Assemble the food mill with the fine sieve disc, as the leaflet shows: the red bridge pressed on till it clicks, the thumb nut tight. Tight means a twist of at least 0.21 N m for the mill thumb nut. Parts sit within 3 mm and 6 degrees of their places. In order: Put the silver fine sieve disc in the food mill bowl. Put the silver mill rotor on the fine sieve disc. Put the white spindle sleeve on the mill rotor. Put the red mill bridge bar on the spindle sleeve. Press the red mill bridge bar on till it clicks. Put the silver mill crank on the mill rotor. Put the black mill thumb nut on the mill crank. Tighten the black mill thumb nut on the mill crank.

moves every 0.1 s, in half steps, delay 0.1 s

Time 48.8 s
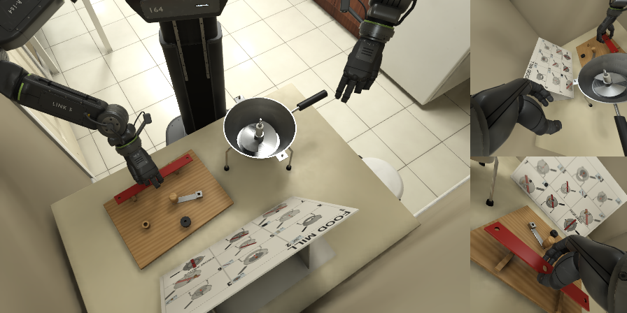C562 R444698346500600499562500422021t513521604i520556606m505556605r492534551l482533546e364617379 L561637374500600500541500591036t512485605i520436605m505436606r492466556l482467550e591605465

R572416531500448500500
R576418532500448500500
R578420532500448500500t500512497i500494498r500501498l500501499
R578422532500448500500
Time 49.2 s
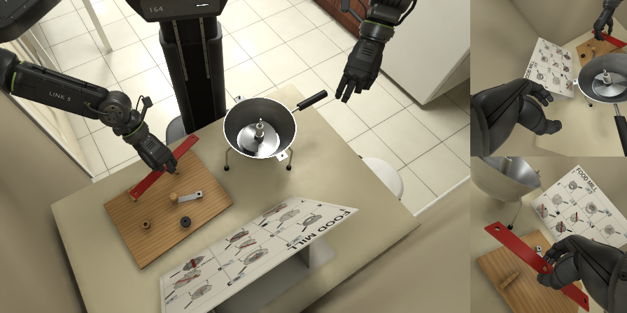C562 R455684351500600499581500442021t513521604i520556606m505555605r492534550l482533544e370605374 L561637374500600500541500591036t512485605i520436605m505436606r492466556l482467550e591604465

R580424533500448500500
R584428534500448500500e577418476
R588434535501448498500r500501499l500501499e574442479
R591440538502448499500e578464480
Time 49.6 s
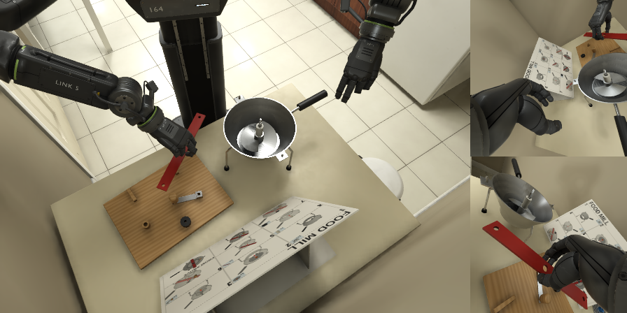C562 R467672356500600499594500467021t512521604i520555605m505556605r492535548l482534543e381592369 L561637374500600500541500591036t512485605i520436605m505436606r492466556l482467550e591605465

R595448539502448499500e578478480
R597456540501448498500e585494480
R600466543501448498500
R602474543501448498500
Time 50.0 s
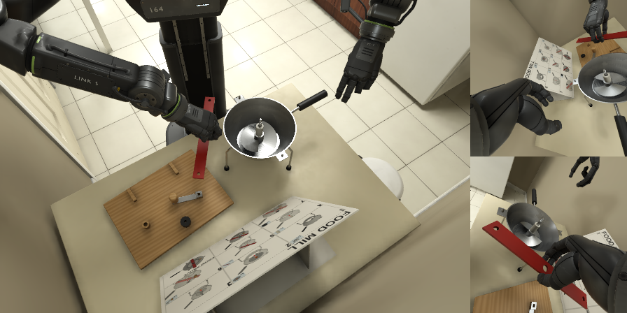C562 R482664361500600500600500495021t512521604i520555605m505556605r492536547l482535542e393586366 L561637374500600500541500591036t512485605i520436605m505436606r492466556l482467550e591605465

R604484546501448498500
R604490546501448498500
R604496546501448498500e604560492
R600502543501448498500e610554500
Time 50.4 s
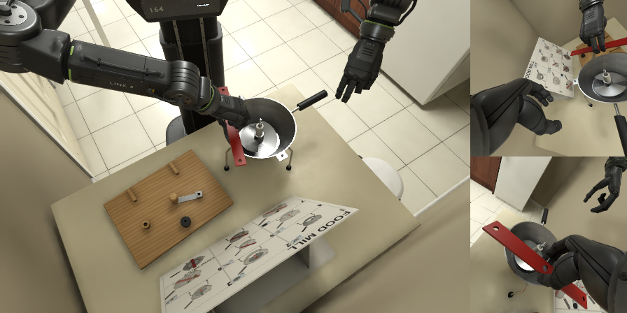C562 R501661368500600500596500527021t512521604i520555605m505556605r492536547l482535542e411595363 L561637374500600500541500591036t512485605i520436605m505436606r492466556l482467550e591605465

R583516536501456498500e596556504
R560528529499466498500
R534526518499478498500
hold
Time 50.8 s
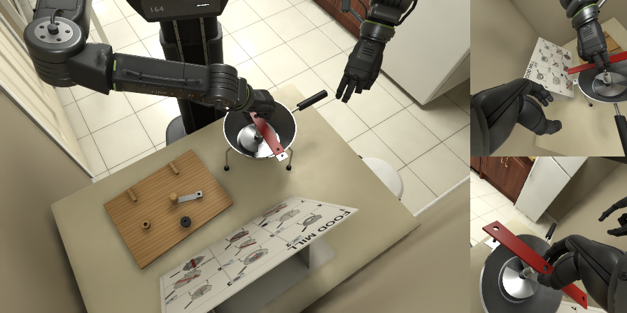C562 R514663373500600500588500547021t512521604i520555605m505556605r492536547l482535542e422601363 L561637374500600500541500591036t512485605i520436605m505436606r492466556l482467550e591604465

hold
hold
hold
hold
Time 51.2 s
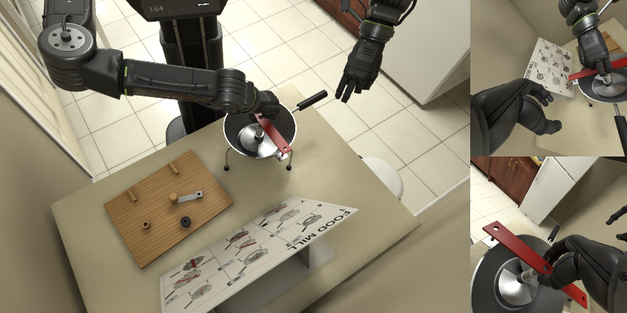C562 R516665374500600500586500552021t512521604i520555605m505556605r492536547l482535542e425604364 L561637374500600500541500591036t512485605i520436605m505436606r492466556l482467550e591604465

R497500503500504500500
R497502503498506499500
R497510503t502512497
R497520503
R497528503
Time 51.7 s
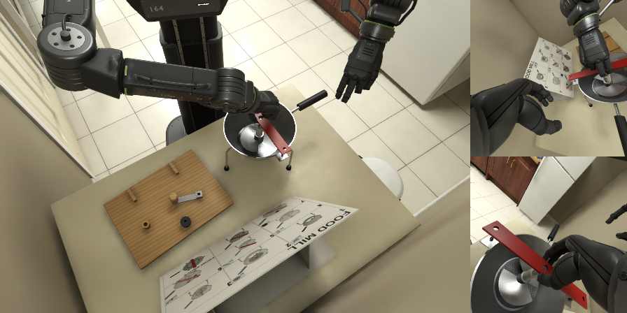C562 R516666374501600499587500550021t512521604i520555605m505556605r492536547l482535542e425604364 L561637374500600500541500591036t512485605i520436605m505436606r492466556l482467550e591604465

R498532501
R498524501
hold
hold
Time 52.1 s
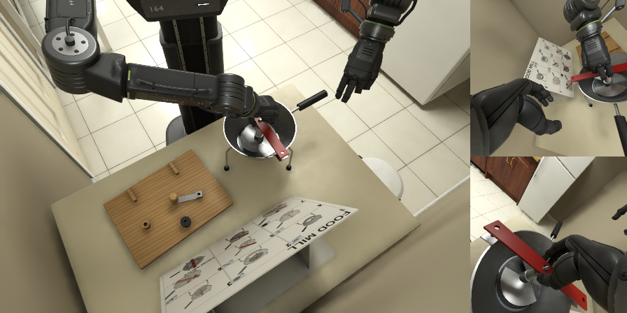C562 R516671374501600499587500549021t513521604i520555605m505556605r492536547l482535542e425607364 L561637374500600500541500591036t512485605i520436605m505436606r492466556l482467550e591604465

hold
hold
R498498501500498500500
R496498501500494500500
hold
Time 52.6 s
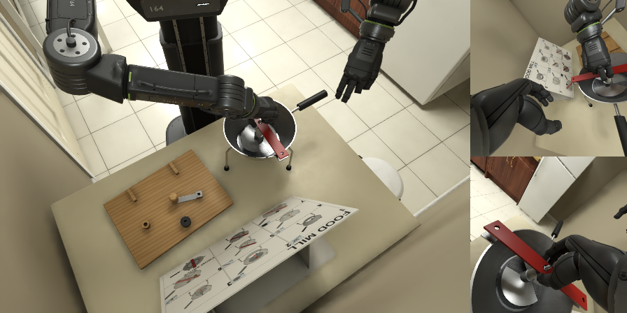C562 R516671374501600499587500550021t513521604i520555605m505556605r492536547l482535542e425607364 L561637374500600500541500591036t512485605i520436605m505436606r492466556l482467550e591604465

R498500501
R498502501
R498504501
R498506501
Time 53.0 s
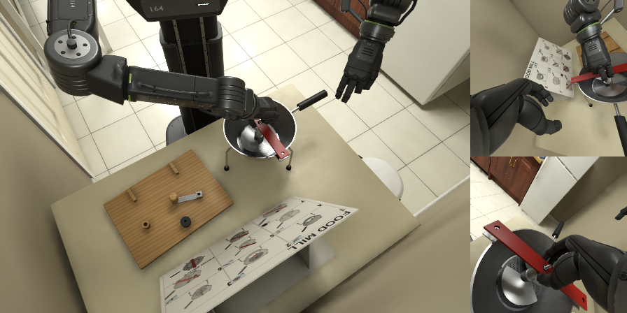C562 R516671374500600499586500552021t513521604i520555605m505556605r492536547l482535542e425608364 L561637374500600500541500591036t512485605i520436605m505436606r492466556l482467550e591604465

R498506501
R499508502
R499508504
R497510503
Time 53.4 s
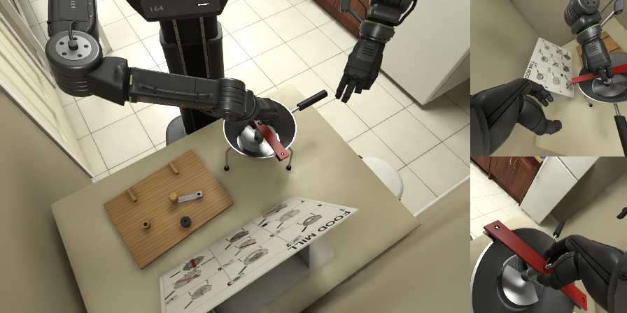C562 R516673374500600499586500552021t513521604i520555605m505556605r492536547l482535542e425609364 L561637374500600500541500591036t512485605i520436605m505436606r492466556l482467550e591604465

R497508503
R498506501
R498502501
hold
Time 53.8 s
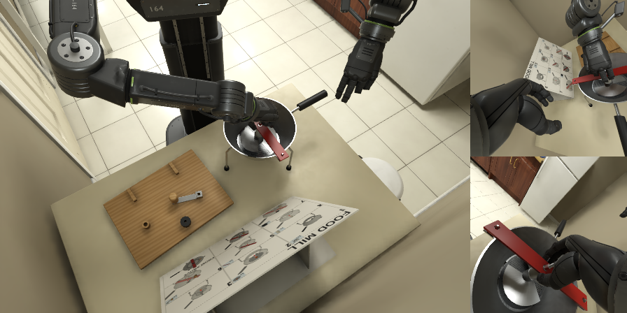C562 R516674374500600499586500552021t513521604i520555605m505555605r492536547l482535542e426610364 L561637374500600500541500591036t512485605i520436605m505436606r492466556l482467550e591604465

hold
Rt500506499i499497500m500497499
Rt500501500i500500501m500499500
R498498501t500499500i500501500m500501500
Rt500498500i500502499m500502500
Rt500498500i500502499m500502500
Rt500497500i500503500m500503500
Rt500497500i500504500m500505500r500500501l500500501
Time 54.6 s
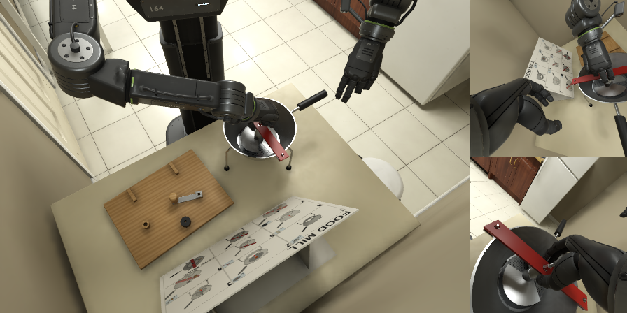C562 R516674374500600499586500552027t513519605i520558605m506558606r492536547l482535542e426610364 L561637374500600500541500591036t512485605i520436605m505436606r492466556l482467550e591604465

Rt500498500r500499504l501498502
Rr500499503l500499503
Ri500501500r500499506l501498504
Rl500499505
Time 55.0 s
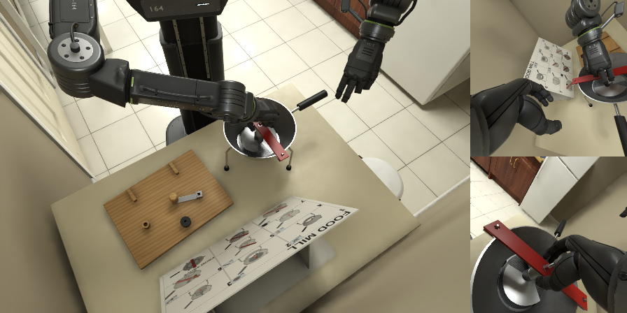C562 R516674374500600499586500552033t513516605i520561605m506562606r492535550l482534545e426610364 L561637374500600500541500591036t512485605i520436605m505436606r492466556l482467550e591604465

Rr500499504
R498494501
R498488501l500500501
R496484501502500501500e502488499
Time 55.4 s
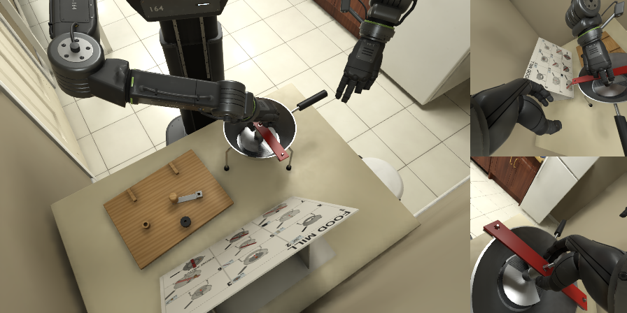C562 R516674374500600499586500552033t513516605i520562605m506562606r492534555l482532549e426610364 L561637374500600500541500591036t512485605i520436605m505436606r492466556l482467550e591604465

R496480501
R496482499502520501500
R498484499500552500500
R498492501500580500500
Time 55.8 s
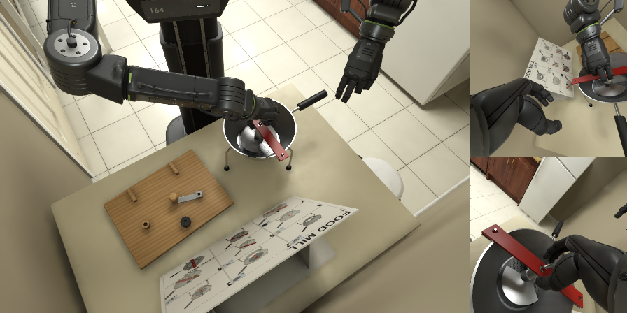C562 R516671374500600500588500548033t513516605i520562605m506562606r492533555l482532550e425607364 L561637374500600500541500591036t512485605i520436605m505436606r492466556l482467550e591605465

R497496503500590500500
R495498505502588501500e529406516
R494498507502592501500e509476505
R496498505502602499500e496536493
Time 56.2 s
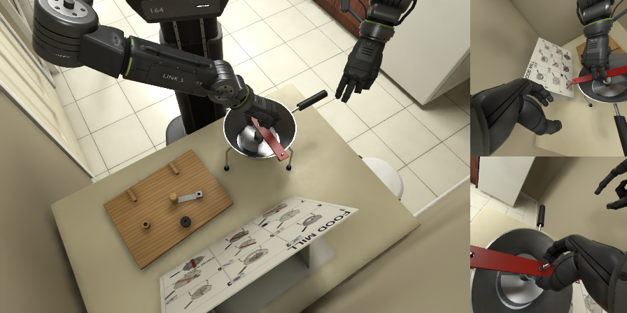C562 R515671374498600500600502503033t513516605i520562605m506563606r492533555l482532550e428590365 L561637374500600500541500591036t512485605i520436605m505436606r492466556l482467550e591605465

R500496500499612496500
R503494497497616495500
R502494499497616495500e532584505 Le500500500
R502496501497614497500e537610510
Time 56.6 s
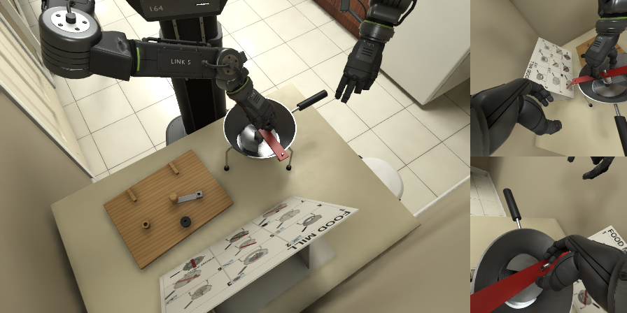C562 R515671374499600501585502447033t513516605i520562605m506562605r492533555l482532550e428596365 L561637374500600500541499591036t512485605i520436605m505436606r492466556l482467550e591604465

R499500502498590499500e532610513
R496506501e520584512
R494510500e510554509
R494514500e504540507
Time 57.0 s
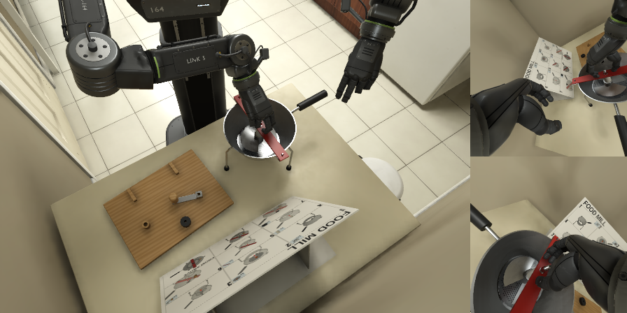C562 R516671374500600501553500416033t513516605i520562605m506562605r492533555l482532550e432611366 L561637374500600500541500591036t512485605i520436605m505436606r492466556l482467550e591605465

R495514503
R497518503
R498522501
R498526501
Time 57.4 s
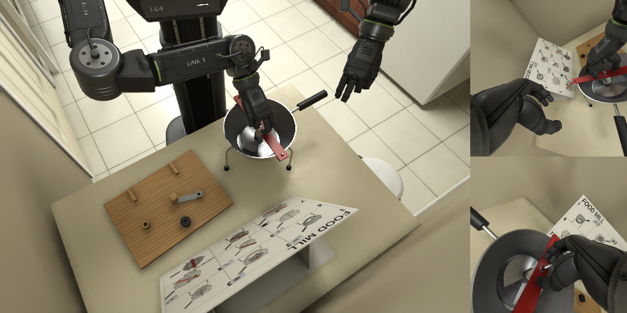C562 R516672374501600500552500415033t512517604i520562605m506563605r492533555l482532550e432616367 L561637374500600500541500591036t512485605i520436605m505436606r492466556l482467550e591604465

R498528501m500499500
R496528501e499524504
Rt500502500e497524503
Rt501508499i499497500m500497500r500500499l500501499
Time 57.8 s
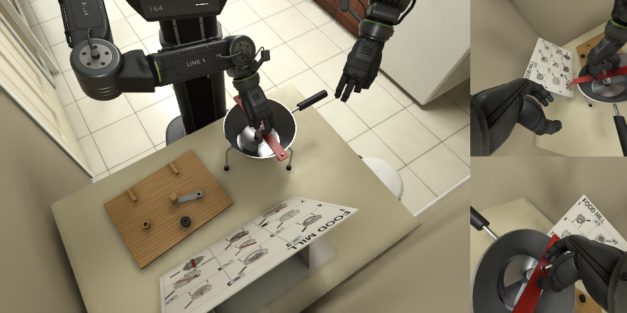C562 R516672374501600501552500415033t512516604i520561605m505563605r492533555l482532550e433616367 L561637374500600500541500591036t512485605i520436605m505436606r492466556l482467550e591604465

R496520501t501514498i499494500m500494499r500500497l501500498
R496512501t502518496i499492499m500492498e502500501
R496502501499502502500l501500498e504488499
R496492501t501509498i499493499m500498500r500500498l500500498e505476497
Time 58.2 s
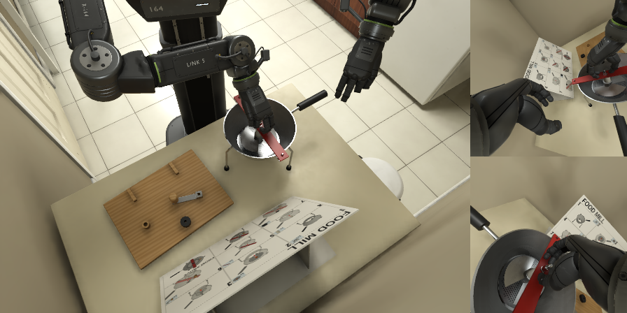C562 R516672374501600500552499415019t513527602i520561605m505556603r492533553l483533548e432617367 L561637374500600500541500591036t512485605i520436605m505436606r492466556l482467550e591605465

R493488504t499486503i500502501m500507502r499501503l500500502
R495488505t499484503l500500502
hold
Rt500496501r500500501l500500501
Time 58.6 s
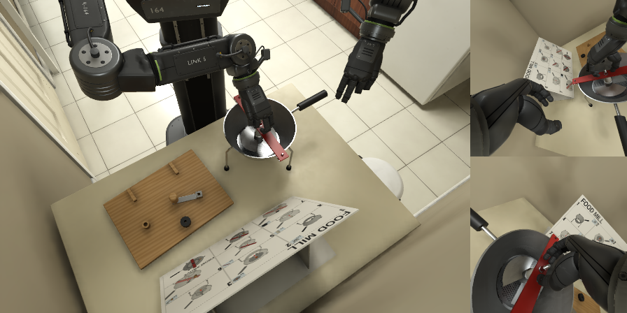C562 R515671374500600500551500414031t513517604i520561605m505561605r491534555l482533549e433615366 L561637374500600500541500591036t512485605i520436605m505436606r492466556l482467550e591605465

R498498501l500500501
Rt500502500
R498488501t500500499i500501500
R498462501e503462497
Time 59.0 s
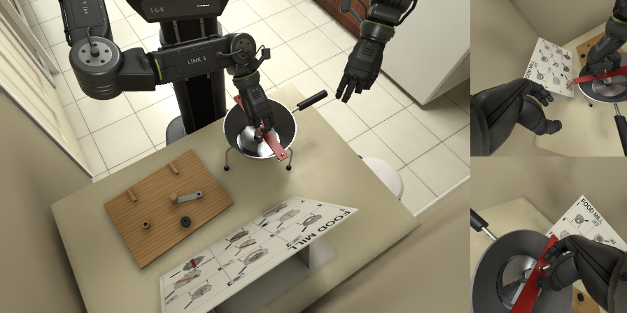C562 R515670374500600500551500414034t513516605i520562606m505562605r492534555l482533550e433614366 L561637374500600500541500591036t512485605i520436605m505436606r492466556l482467550e591605465

R485442494500502500500e490436491
R458436474500506500500e466412486 Le501498498
R427456450500510500500e436414482
R400492433500512500500t500500501e411442483
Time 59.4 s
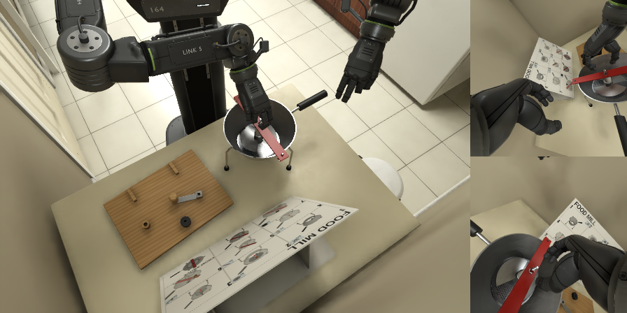C562 R513663372500600500550500413035t513515604i520563606m505562605r492534555l482533550e431607365 L561637374500600500541500591036t512485605i520436605m505436606r492466556l482467550e591605465

R389526423500514500500e399480484 Le502500501
R385552422500516500500e396514487
R387564423500516500500e396526492
R386572424499516502500e402530500
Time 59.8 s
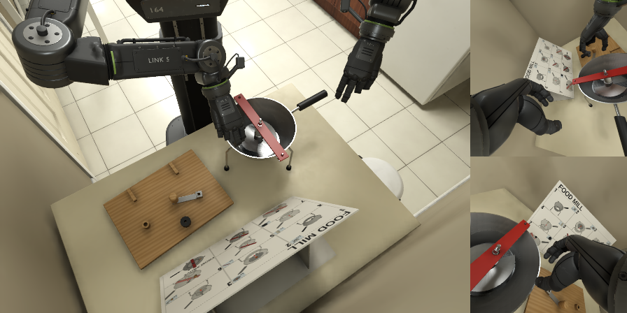C562 R496666360501600500543500410035t513515605i520563606m505562605r492534555l482533550e416600363 L561637374500600500541500591036t512485605i520436605m505436606r492466556l482467550e591605465

R386574424499514502500e403534506
R386574424500514500500e406534511
R386574424500514500500e413534515
R386576424500516500500e420530517
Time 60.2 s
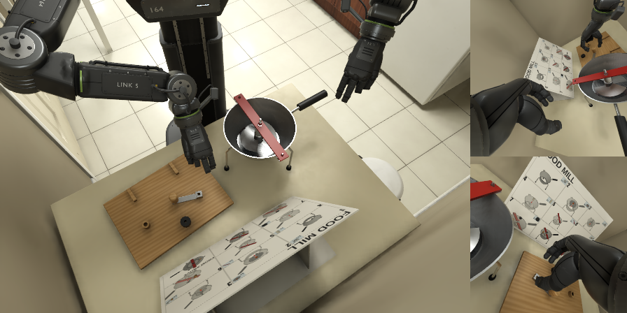C562 R478678347500600500536500407035t513515605i520563606m505562605r492534555l482533550e400605363 L561637374500600500541500591036t512485605i520436605m505436606r492466556l482467550e591605465

R390572426499516502500
R399566432500514500500
R418552446498510499500
R445534466
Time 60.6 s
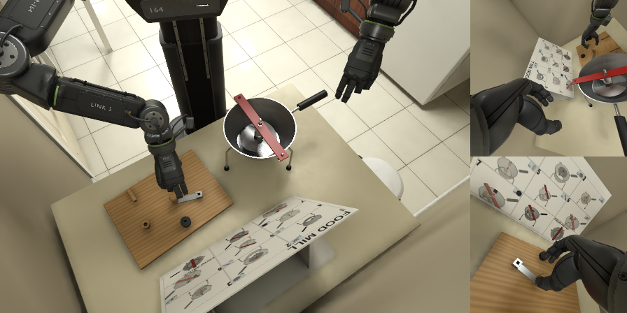C562 R462689336500600501528501404035t513515605i520563606m505562605r492534555l482533550e389610366 L561637374500600500541500591036t512485605i520436605m505436606r492466556l482467550e591605465

hold
R488504497
R496500501500502500500
hold
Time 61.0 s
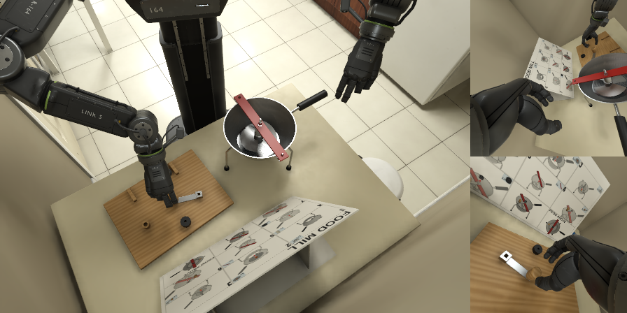C562 R457692332500600500527500404035t513515605i520563606m505562605r492534555l482533550e384613367 L561637374500600500541500591036t512485605i520436605m505436606r492466556l482467550e591605465

hold
R499512502
R499528502
R499546502499500502500
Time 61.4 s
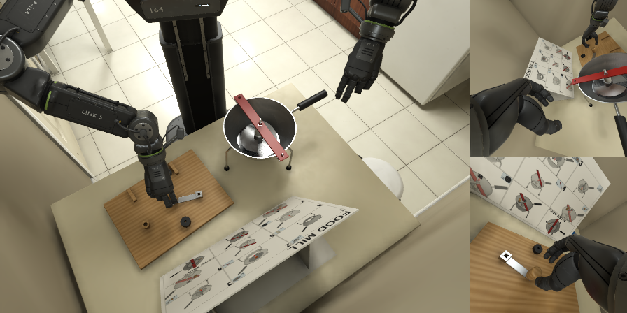C562 R457694332500600500526500403035t513515605i520563606m505562605r492534555l482533550e385614368 L561637374500600500541500591036t512485605i520436605m505436606r492466556l482467550e591605465

R499554502e519530499
R498550501e519528499
R498538501
R497522503
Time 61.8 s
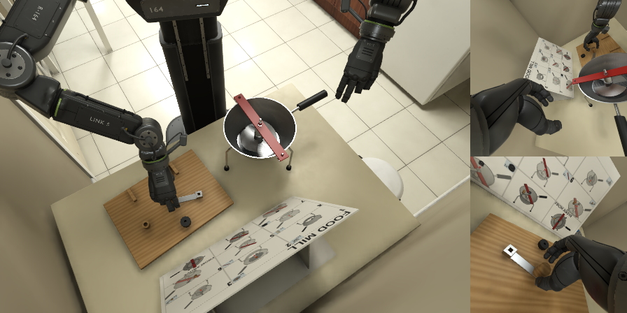C562 R457701332499600500526500403035t513515605i520563606m505562605r492534555l482533550e387617367 L561637374500600500541500591036t512485605i520436605m505436606r492466556l482467550e591605465

hold
hold
hold
R498500501t500504500i500497500m500498501
Rt500506500i500494500m500496501
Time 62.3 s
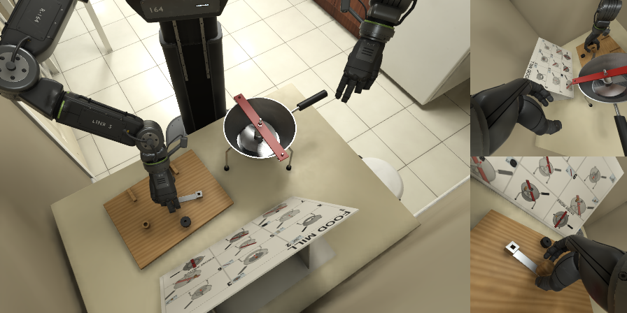C562 R457703332499600500526500403035t513515605i520563606m505562605r492534555l482533550e387619368 L561637374500600500541500591036t512485605i520436605m505436606r492466556l482467550e591605465

Rt500506500m500495500
Rt500506500i500494500m500494500
Rt500506500i500494500m500494500
Ri500494500m500495500
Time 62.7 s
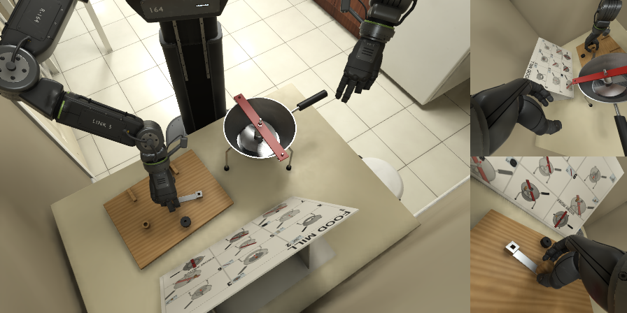C562 R457703332499600500526500403023t513521605i520557606m505557605r492534555l482533550e387619368 L561637374500600500541500591036t512485605i520436605m505436606r492466556l482467550e591605465

Rt500501500i500494500m500494500
Rt500505498i500498499m500498499
Rt501510497i499497498m500498498r500500498l500500499
Ri499498499l500500498
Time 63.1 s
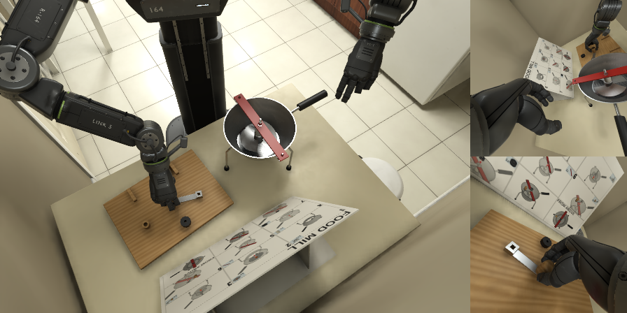C562 R457703332499600500526500403018t513522605i520552606m505553606r492534555l482533550e387619368 L561637374500600500541500591036t512485605i520436605m505436606r492466556l482467550e591605465

R499494502i499496499m500496499r500500497l501500498
R501476504l501500498
R505450505500496500500
R517416515500492500500r500500498l500500498e491446493
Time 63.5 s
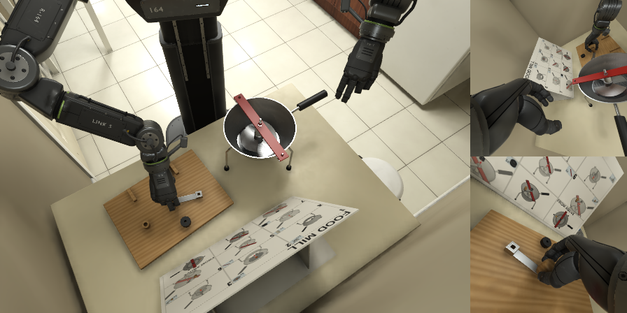C562 R457702333499600500526500403017t513524604i520553606m506554606r492534552l482533547e387618367 L561637374500600500541500591036t512485605i520436605m505436606r492466556l482467550e591605465

R532388526500486500500e498432491
R548374536500482500500e503422490
R558368543500480500500e513422489
R565370549500480500500r500501499l500501499e526420491
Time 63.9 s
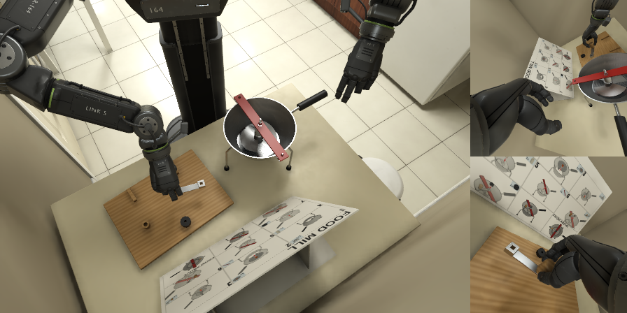C562 R461688335499600500532500405017t513524604i520553606m506554606r492534551l482533546e386610366 L561637374500600500541500591036t512485605i520436605m505436606r492466556l482467550e591605465

R570372553500480500500e536422491
R577378559502480499500e548424493
R586388564502480499500
R596406573502478501500
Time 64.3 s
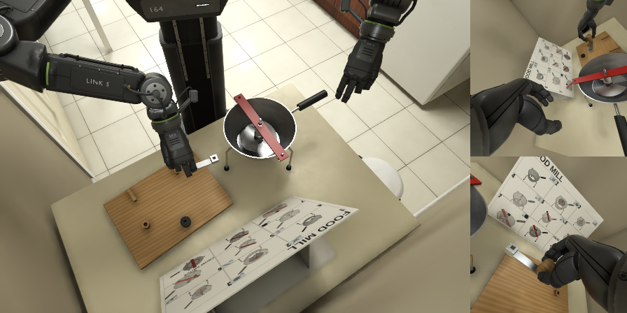C562 R472668343500600499541500409017t513524604i520553606m506554606r492535550l482534545e391598365 L561637374500600500541500591036t512485605i520436605m505436606r492466556l482467550e591604465

R605426577500478500500
R612452583500480500500
R612478583500480500500e611490496
R593506570501484498500e596506498
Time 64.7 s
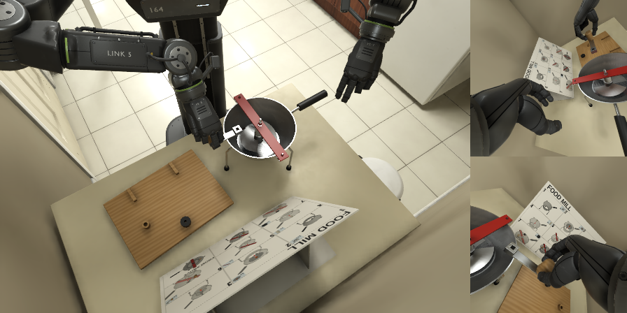C562 R488655354499600500552500414017t513524604i520553606m506554606r492535550l482534545e404590364 L561637374500600500541500591036t512485605i520436605m505436606r492466556l482467550e591605465

R565526549501488498500e571516499
R534528528
R513518514
hold
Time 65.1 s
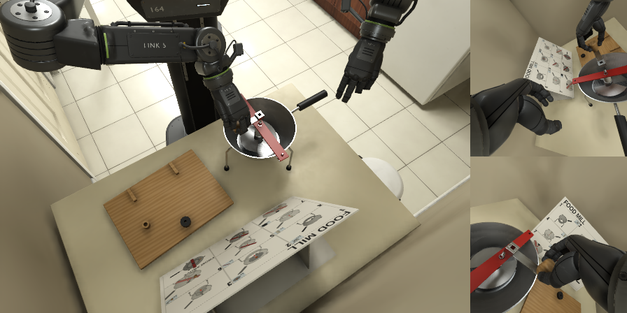C562 R501657363499600500558500418017t513524604i520553606m506554606r492535550l482534545e417592363 L561637374500600500541500591036t512485605i520436605m505436606r492466556l482467550e591604465

hold
hold
R496506505497504495500
R495512509496506491500
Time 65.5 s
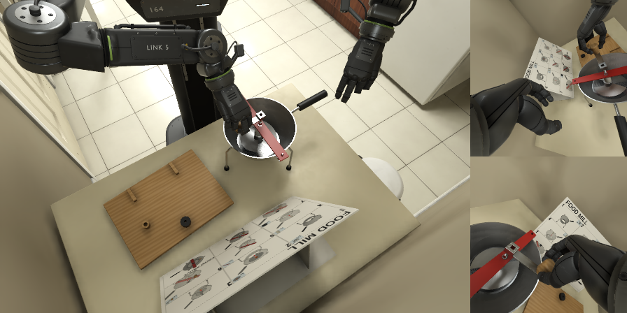C562 R502658364500600500558500419017t513524604i520553606m506554606r492535550l482534545e417592363 L561637374500600500541500591036t512485605i520436605m505436606r492466556l482467550e591604465

R493512510496506491500t500507499m500495498
hold
hold
hold
